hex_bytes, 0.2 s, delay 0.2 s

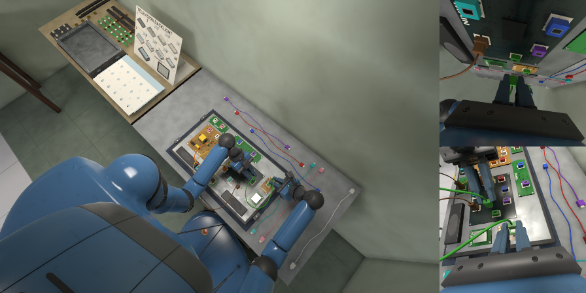R 197 1051 268, -50 71 50, 71 0 71, 17. L 94 1052 296, 50 70 -50, 71 0 71, 17. Base. Camera 1155, -5 92 39, 100 6 0

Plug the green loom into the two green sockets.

7997FF868800800800FFF862802862800800800FFF800800800
